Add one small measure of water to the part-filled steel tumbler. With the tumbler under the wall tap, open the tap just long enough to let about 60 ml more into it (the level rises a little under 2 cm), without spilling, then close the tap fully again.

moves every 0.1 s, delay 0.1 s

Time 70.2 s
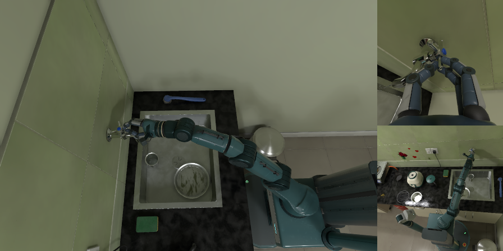C566 R446685330404526514484415550000t500492622i510508622m490500622e553686306

Rt500524485i500487495m500500499
hold
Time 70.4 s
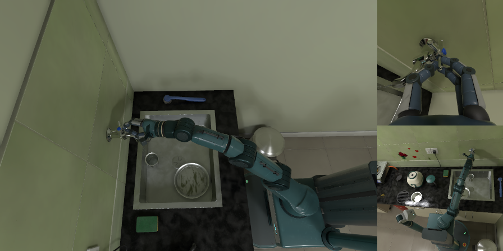C566 R446685330404526514484415550000t500492622i510508622m490500622e553686306

hold
hold
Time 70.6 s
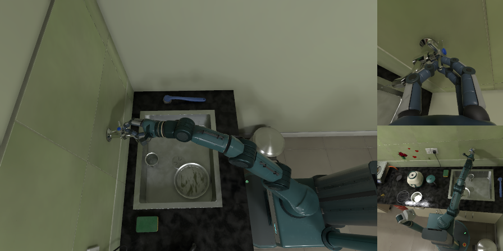C566 R446685330404526514484415550000t500492622i510508622m490500621e553686306

hold
hold
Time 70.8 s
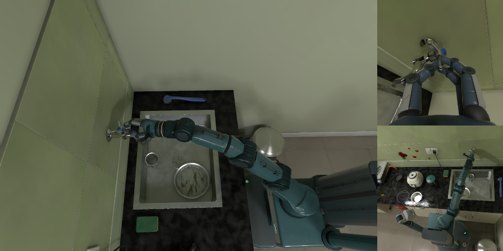C566 R446685330404526514484415550000t500492622i510508622m490501621e553686306

Rm500500501
hold
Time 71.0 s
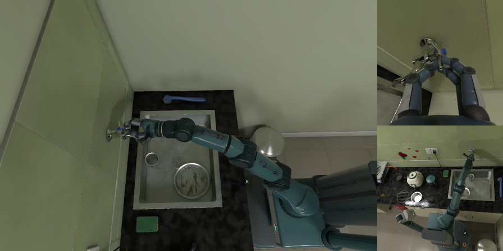C566 R446685330404526514484415550000t500492622i510508622m490501621e553686306

hold
hold
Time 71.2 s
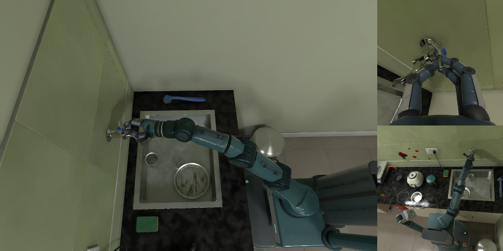C566 R446685330404526514484415550000t500492622i510508622m490501622e553686306

hold
hold
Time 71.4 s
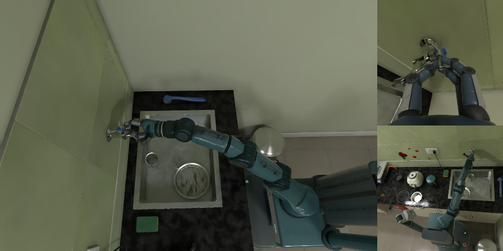C566 R446685330404526514484415550000t500492622i510508622m490501622e553686306

hold
hold
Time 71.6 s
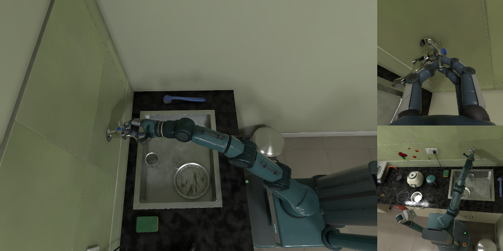C566 R446685330404526514484415550000t500492622i510508622m490501622e553686306

hold
hold
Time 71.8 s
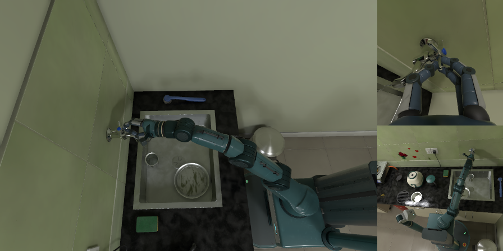C566 R446685330404526514484415550000t500492622i510508622m490501622e553686306

hold
hold
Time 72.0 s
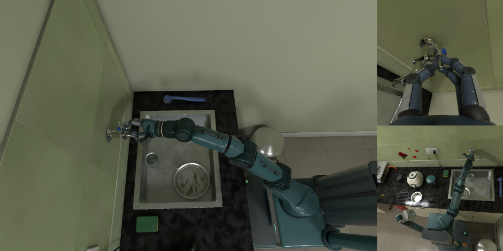C566 R446685330404526514484415550000t500492622i510508622m490501622e553686306

hold
hold
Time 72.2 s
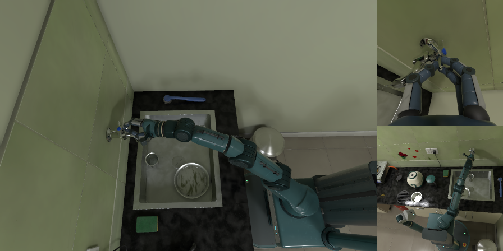C566 R446685330404526514484415550000t500492622i510508622m490501622e553686306

hold
R502498504
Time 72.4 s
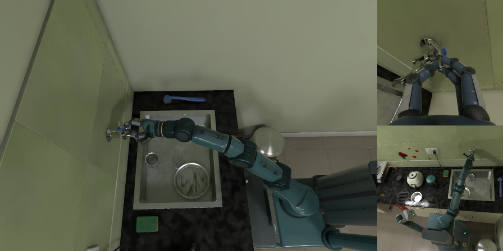C566 R446685330404526514484415550000t500492622i510508622m490501622e553686306

R502498498
R503498493
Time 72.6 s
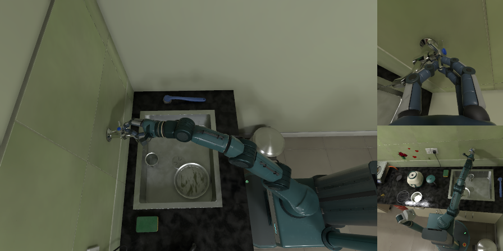C566 R446685330404526514484415550000t500492622i510508622m490501622e553685306

R502498489t500524484m500498499
R501497487t500523485i500485493m500496498
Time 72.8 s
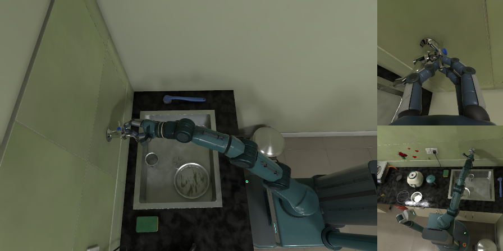C566 R446685330405526515485415550000t500494622i510510623m490503623e554684305

R501497486i500483493m500494497
R500497485t500521486i500482492m500492496
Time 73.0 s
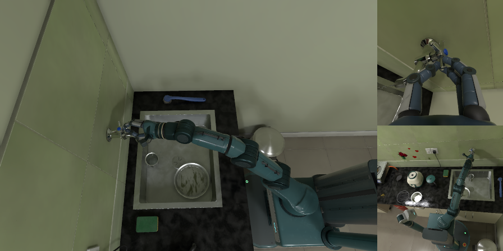C566 R446685329405526515485415551000t500495621i510511623m490504624e555683304

hold
hold
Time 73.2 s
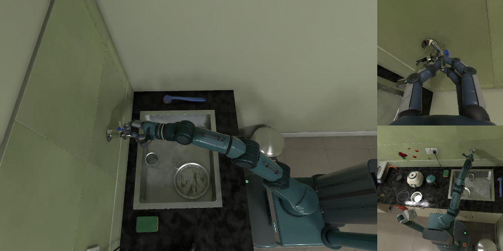C566 R446685328405526515485415550000t500495621i510511623m490504623e555683304

hold
hold
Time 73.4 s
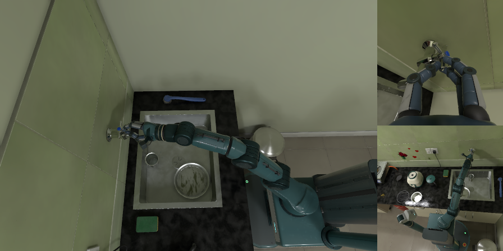C566 R446685328405526515485415550000t500495621i510511623m490503623e555683304

hold
hold
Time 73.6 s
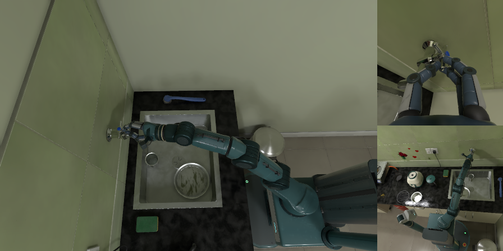C566 R446685328405526515485415550000t500495621i510511623m490503623e555683303

R501497494t500516490i500484493m500495498
R502497497t500506497i500494498m500498499
